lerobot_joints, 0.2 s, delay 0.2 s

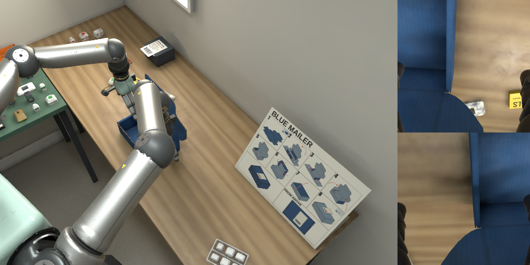R joints 109 3 -120 70 -70 28 80, 614 -34 126, -1 -1 -100, 24 97 -1, 126, tips 0 -76 145, 23 102 129, 0 73 147, -23 102 129. L joints 107 18 -123 59 -74 28 27, 675 223 131, 0 0 -100, 23 97 0, 126, tips 0 74 146, 23 -102 129, 0 -74 147, -23 -101 130. Torso joints 689. Base. Camera 113 -603 1200, 47 37 -80, 63 -78 0
{"right_j1.pos": 109.2, "right_j2.pos": 3.3, "right_j3.pos": -120.1, "right_j4.pos": 69.7, "right_j5.pos": -69.6, "right_j6.pos": 27.8, "right_j7.pos": 79.8, "right_grip.pos": 100, "right_thumb_x.pos": 0.0, "right_thumb_y.pos": -75.6, "right_thumb_z.pos": 145.1, "right_index_x.pos": 23.0, "right_index_y.pos": 102.4, "right_index_z.pos": 129.2, "right_middle_x.pos": 0.0, "right_middle_y.pos": 73.4, "right_middle_z.pos": 146.5, "right_ring_x.pos": -23.0, "right_ring_y.pos": 102.3, "right_ring_z.pos": 129.2, "left_j1.pos": 107.2, "left_j2.pos": 18.4, "left_j3.pos": -123.0, "left_j4.pos": 59.0, "left_j5.pos": -74.2, "left_j6.pos": 27.9, "left_j7.pos": 26.7, "left_grip.pos": 100, "left_thumb_x.pos": 0.0, "left_thumb_y.pos": 74.4, "left_thumb_z.pos": 145.6, "left_index_x.pos": 23.0, "left_index_y.pos": -102.4, "left_index_z.pos": 129.4, "left_middle_x.pos": 0.0, "left_middle_y.pos": -73.7, "left_middle_z.pos": 146.7, "left_ring_x.pos": -23.0, "left_ring_y.pos": -101.3, "left_ring_z.pos": 130.4, "t1.pos": 689.1, "forward.pos": 0.0, "left.pos": 0.0, "turn_left.pos": 0.0}

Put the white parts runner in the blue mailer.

{"right_j1.pos": 111.2, "right_j2.pos": 18.5, "right_j3.pos": -117.4, "right_j4.pos": 82.6, "right_j5.pos": -71.0, "right_j6.pos": 22.0, "right_j7.pos": 85.3, "right_grip.pos": 84, "right_thumb_x.pos": 0.0, "right_thumb_y.pos": -61.1, "right_thumb_z.pos": 145.4, "right_index_x.pos": 23.0, "right_index_y.pos": 102.5, "right_index_z.pos": 129.1, "right_middle_x.pos": 0.0, "right_middle_y.pos": 58.5, "right_middle_z.pos": 146.8, "right_ring_x.pos": -23.0, "right_ring_y.pos": 102.7, "right_ring_z.pos": 129.8, "left_j1.pos": 106.3, "left_j2.pos": 29.8, "left_j3.pos": -117.8, "left_j4.pos": 64.8, "left_j5.pos": -76.0, "left_j6.pos": 21.2, "left_j7.pos": 44.9, "left_grip.pos": 88, "left_thumb_x.pos": 0.0, "left_thumb_y.pos": 71.3, "left_thumb_z.pos": 144.6, "left_index_x.pos": 23.0, "left_index_y.pos": -102.0, "left_index_z.pos": 128.9, "left_middle_x.pos": 0.0, "left_middle_y.pos": -70.6, "left_middle_z.pos": 146.3, "left_ring_x.pos": -23.0, "left_ring_y.pos": -102.4, "left_ring_z.pos": 128.4, "t1.pos": 689.1, "forward.pos": -0.2, "left.pos": -0.1, "turn_left.pos": 0.0}
